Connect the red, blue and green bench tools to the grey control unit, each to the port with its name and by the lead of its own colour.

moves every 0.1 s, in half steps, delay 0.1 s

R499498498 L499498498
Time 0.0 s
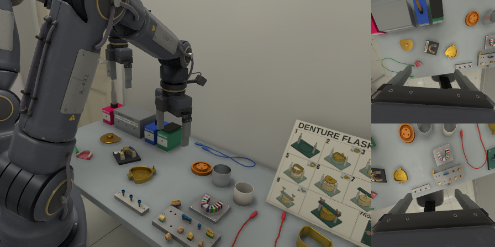C525 R490592432500600500559500419110e458499369 L442577504500600500559500419110e373500471

B498504504
B494515513
B489529525
B484541537
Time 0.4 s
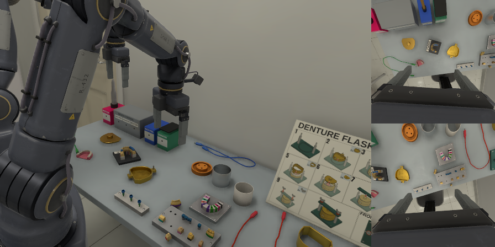C525 R486592436499600500561501421110e456499371 L436577507499600500561500421110e369500472

B480549545
B478554549
B478553548
B480547542
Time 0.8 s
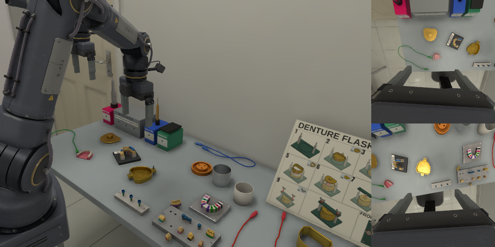C525 R454591464500600500572500431110e434499396 L394577527500600500572500431110e332500482

B484539535
B490526524
B495512512
hold
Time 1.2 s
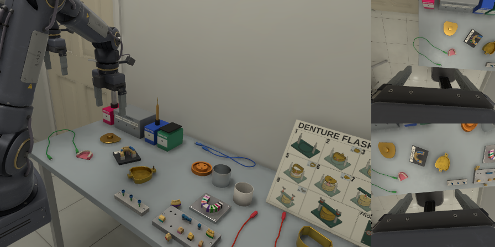C525 R437591475500600500577500436110e423499406 L372577534500600500577499436110e316500484

L504498494
hold
hold
hold
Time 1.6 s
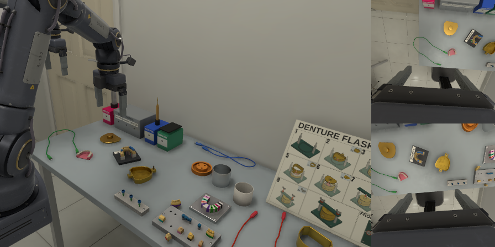C525 R438592475500600500577500436110e423499406 L373577533500600500577500436110e315500484

hold
hold
R492502497500504500460 L501502497500504500460
R480508497502508499460 L505508496502512499460
R452520500503520497460 L512522493503528497460
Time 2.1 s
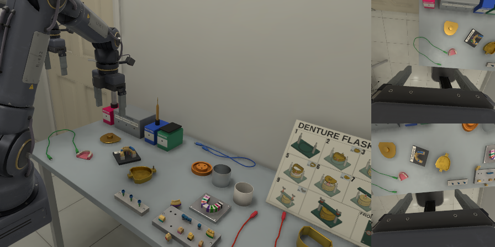C525 R437592475500600500576500435110e422499406 L373577533500600500576500435109e315500484

R428532503506534493500 L520536492504546494460
R411542508506544493460 L526548489506560493460
R399548511506548493460 L530552488507568491460
R396552514507552491460 L532554487504572490470
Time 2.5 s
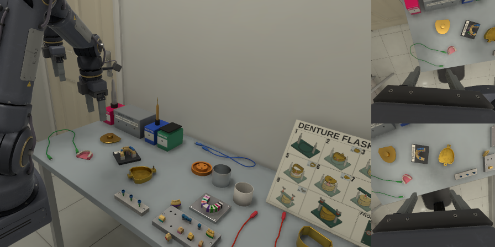C525 R423599476504600503560500420076e416498409 L377585532504600502552500415058e316501486

R392554516506554489474 L532558487504574488500
R401552521504554490500 L530558488501574487500
R408550529503554490500 L529556486500572489500
R412552538503554490500 L529556486500574489500
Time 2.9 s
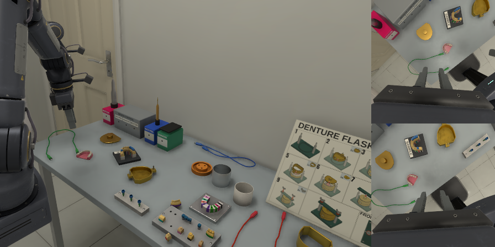C525 R401610480513599503525500403035e399500420 L384597530513599500501500400028e318503492

R416552543502554488500 L529556486497574488500
R422552547500552489500 L527556487495572489500
R424552552500552489500 L525556488494572490500
R429552555500552489500 L525556488494572491500
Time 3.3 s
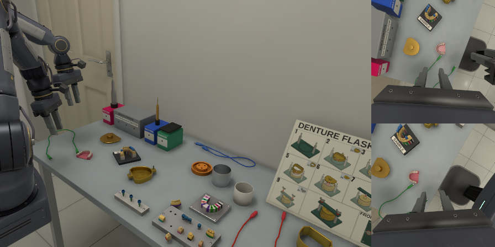C525 R383622489522598496485499401035e377511434 L390610527518598489449500414028e322510502

R436552550499548492500 L523556488494568491500
R450554542498538494500 L520558490495554493500
R469550530498526496500 L512554493497536497500
R484544515499514498500 L507548495497520499500
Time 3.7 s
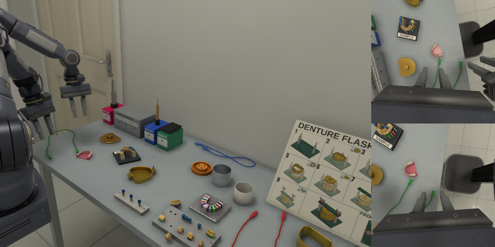C525 R369633501525596486452500412035e363529447 L395623526515596476415500448028e327521514

R495538504 L502540495
R500526500 L499528498
R500510500 L499512498
R499502498 L499504498
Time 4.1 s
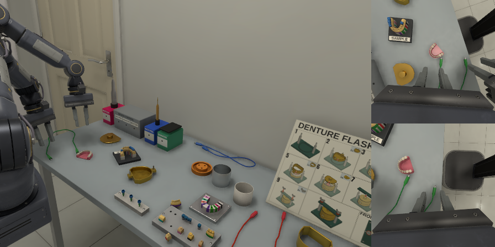C525 R367642503525595484447500415035e361538451 L396632525513595473410500456028e330528519

hold
hold
hold
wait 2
R500496496 L500496496
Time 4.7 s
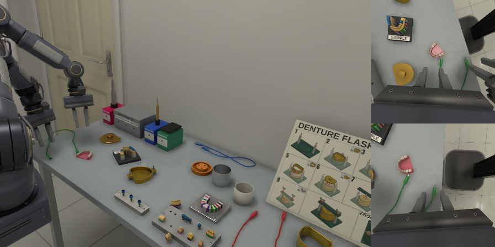C525 R367642503525595484447500415035e361538451 L396632525513595473411500455028e330528519

hold
L500496496
hold
hold
R501502497500504500496
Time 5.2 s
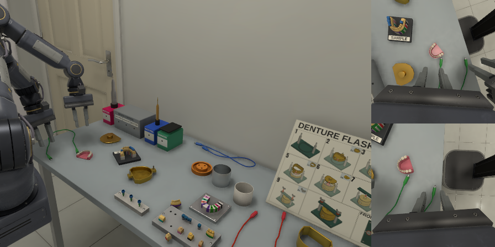C525 R367642503525595484447500415035e361537451 L396632525513595473411500455028e330527518

R500508496500508500500
R498522496502514499500
R498534496502518499500
R498548496500516500500
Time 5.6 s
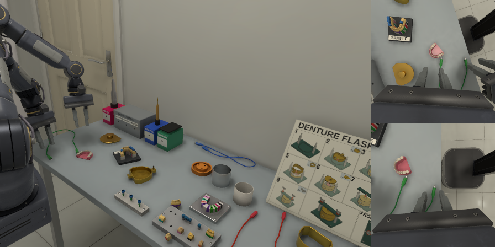C525 R367645503524595483441500419031e361539452 L396632525513595473411500455028e330527518

R500552496500510500500
R500550496500506500500
R498542496
R499526498
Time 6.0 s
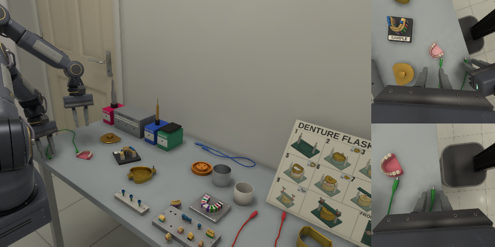C525 R367657502523595480435500424031e360548456 L396632525513595473411500455028e330527518

R499512498
hold
hold
R501508497503500501469
hold
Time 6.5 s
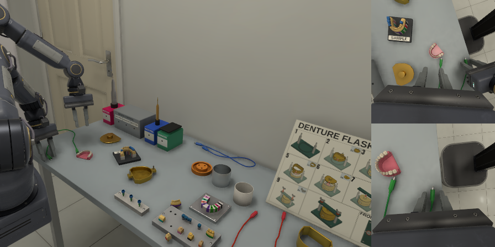C525 R367658502523595480435500424031e360549456 L396632525513595473411500455028e330527519

hold
hold
hold
hold
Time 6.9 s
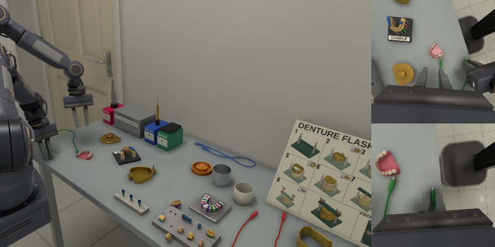C525 R367658502522596481435500424010e360548456 L396632525514595473411500455028e330528519

R502506499
R502500499
R503490497
R506462493
R510434483
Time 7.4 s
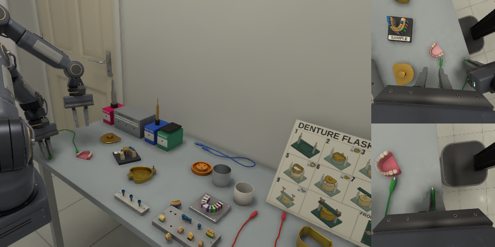C525 R367657502522596481435500424010e360548456 L396632525513595473411500455028e330528519

R530422456 L496500491
R552426425 L490506480
R568448406 L478528461503502501500
R570470401 L468548448
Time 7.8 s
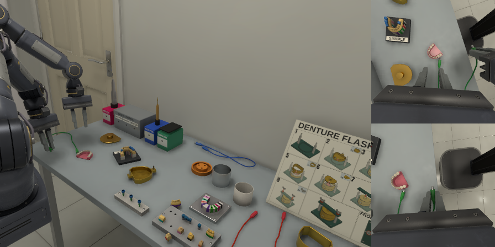C525 R375641491522596482435501424010e362532448 L394633523513595473411500455028e330527518

R553488424497500499500 L476548462500502500500
R527496459 L492532486
R512500482 L499518498
hold
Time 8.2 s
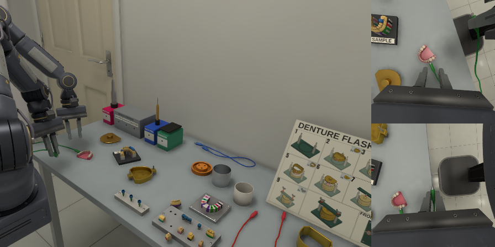C525 R384639478523596481435500424010e366521442 L390642516513596473410500456028e330529519

hold
hold
hold
L501498497500496500503
L501500497500486500500
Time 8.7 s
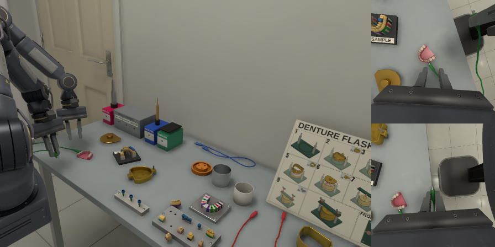C525 R384639478523595481435500424010e366521441 L390643516513596474410500456028e331529520

L501504497500468500500
L501512497500452500500
L501524497500444500500
L501536497500444500500
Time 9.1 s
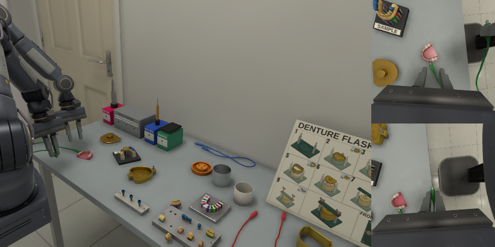C525 R384639478523595481435500424010e366521441 L391646517521595479429500430031e332528518

L501542497500462500500
L501546497500478500500
L501542497
L501536497
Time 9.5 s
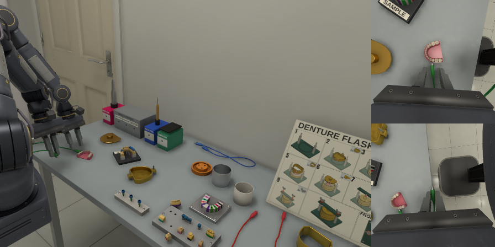C525 R384639478523595481435500424010e366521441 L391655516525595483444500417031e337532520

L499522498
L499510498
L499504498
hold
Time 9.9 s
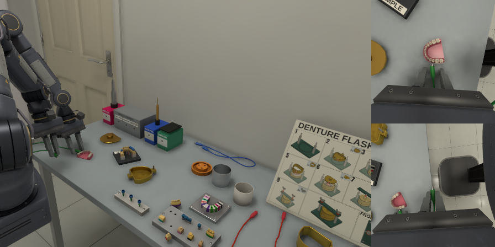C525 R384639478523595481435500424010e366521441 L391658516525595483444500417031e338534522

hold
L499504498501500502469
R499498498
hold
L499504498500500500500
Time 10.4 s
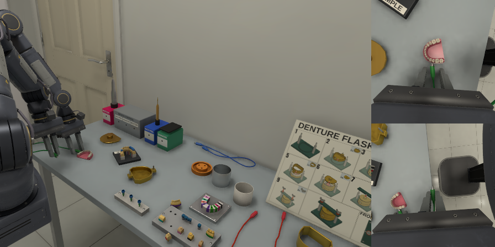C525 R384639478523595481435500424010e366521442 L391658516524596483444500417031e338534521

hold
hold
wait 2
R501496497 L501500497
R501492497 L501494497
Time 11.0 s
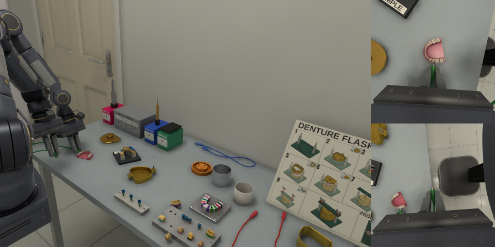C525 R384639478523595481435500424010e366521442 L391658516524596483444500417010e338534521

R501478497 L501472497
R501458497 L501440497
R498440496500496500500 L499416498500496500500
R501428497500490500500 L499400498500490500500
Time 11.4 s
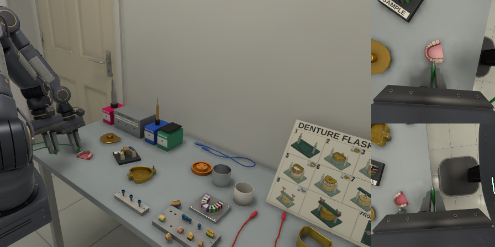C525 R384635478523596481435500424010e367518439 L391652517524596484444500417010e336529519

R508420499500478500500 L502390499500480500500
R520420503500462500500 L507388501500466500500
R542420509500450500500 L511388506500454500500
R568420513499442498500 L518388512500446500500
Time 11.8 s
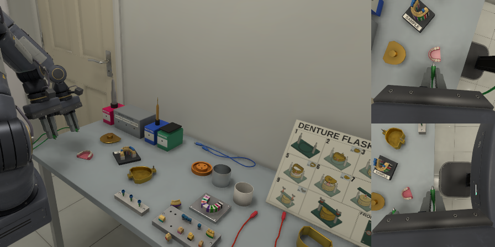C525 R387617479526596486453500412010e374507427 L392627517527596489461500408010e326511503

R589420518499440498500 L522388517500444500500
R599422520500440500500 L523392519500446500500
R601426521500440500500 L523398519500444500500
R604432523502438499500 L523406519500442500500
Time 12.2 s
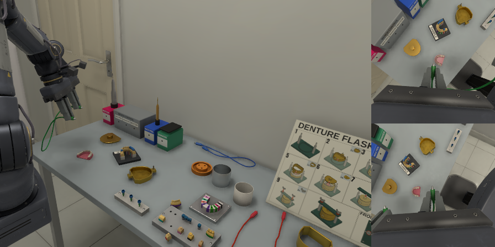C525 R403602483529596497490500401010e386501420 L395606521530596499496500400010e322503492

R601450521501440497500 L523432519500444500500
R601472520499440498500 L522460521500444500500
R600488522500440500500 L521482520500444500500
R600496522500440500500 L520494518500444500500
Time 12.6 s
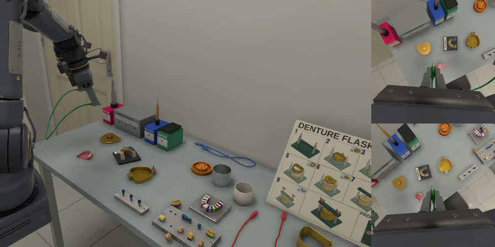C525 R426591488528595510535500406010e403497413 L400591525527596511538500407010e323500485

R594498518502442499500 L519498516500446500500
R581498514502448499500 L517500515502452499500
R561498512502462499500 L511498511502464499500
R535498507499476498500 L507498506500480500500
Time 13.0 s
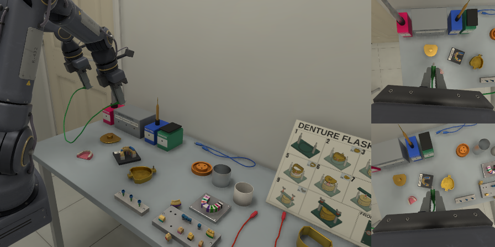C525 R448590492520595522572501431010e419499411 L405591530520595522572500431010e331500483

R512498502 L503500501500492500500
hold
R499500498500500500500 L497498499
hold
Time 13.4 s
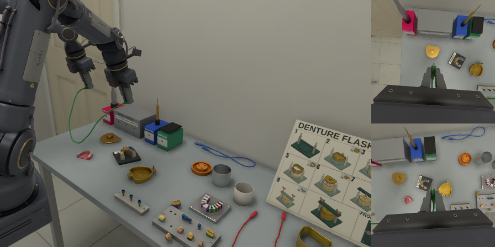C525 R451590493519595523577500436010e421500412 L406591530519595523577500436010e332500483

L499498498
hold
hold
hold
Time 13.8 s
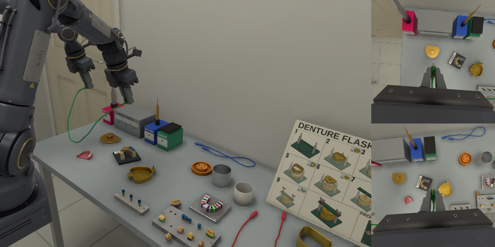C525 R451591493519595523577500436010e421500412 L406591530519595523576500436010e332500483

hold
hold
R501504502 L501504502
R505514507 L507514508
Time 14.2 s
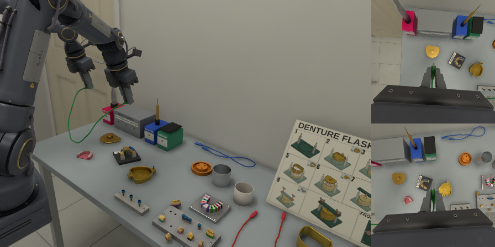C525 R451591493519595523577500436010e421500412 L406591530519595523576500436010e332500483

R517534521 L519536520500498500500
R530556536 L529558534
R538578547 L538578547
R541586554 L544586551
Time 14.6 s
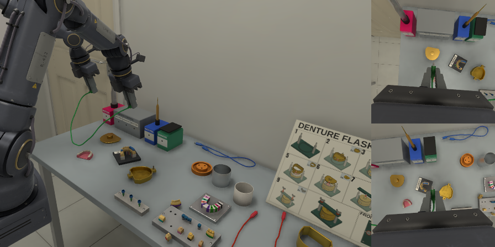C525 R454598498519595523577500436010e423503419 L409598535519596523577500436010e339503487

R542590556 L547590552
R544590556 L547590552
R543590554 L548590554501500497500
R543588552 L546588550
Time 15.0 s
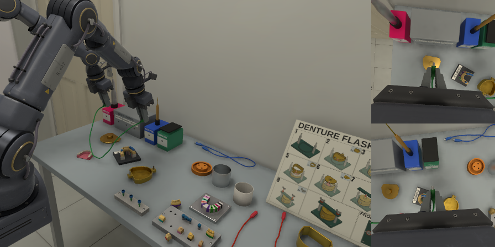C525 R465620512519596522577500436010e431521440 L421620548518596523577500436010e358520500

R536590546 L539592543
R528590536 L529590534
R515580520 L516582519
R506568509 L507568508
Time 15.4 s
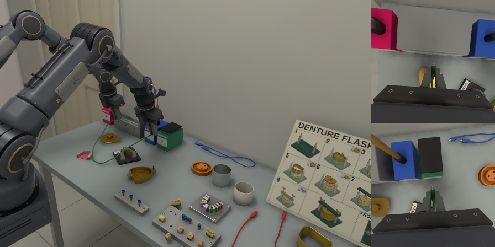C525 R472637520519596523577500436010e436534449 L428637556519596523577500436010e366533506

R500542500 L503542501
R499520498 L499520498
R499504498
R499502498 L498502496
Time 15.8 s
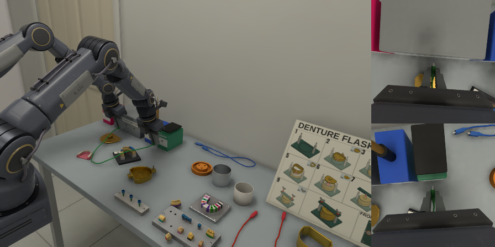C525 R473647521519595523577500436010e437541452 L429648557519595523577500436010e370540509

L499500498
hold
hold
hold
hold
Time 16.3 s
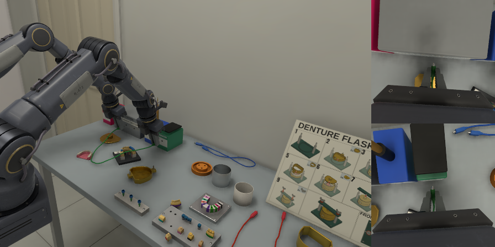C525 R473648521519595523577500436010e437541452 L429648557519595523577500436010e370540509

R497498499 L497498499
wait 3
R502498499 L501496502
R506498500 L500496506
R510498503 L502496510
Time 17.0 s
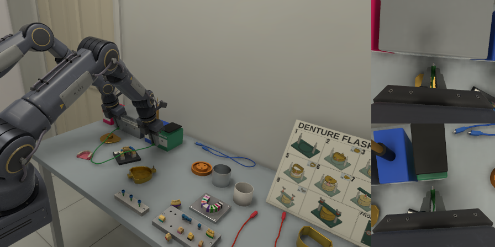C525 R473648521519595523577500436010e437541452 L429648558519595523577500436010e370540509

R510498504500498500500 L504498509
R510498509 L506498510
R511498511 L509498511
R509496511 L511496511
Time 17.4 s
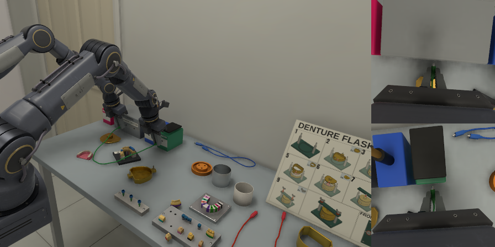C525 R475648523519595523577500437010e439544453 L430648561519595523577500436010e370543510

R509498511502500499500 L511498511
R513496516 L515496516
R518496518503500497500 L516496519
R518496518505500496500 L517496521505500496500
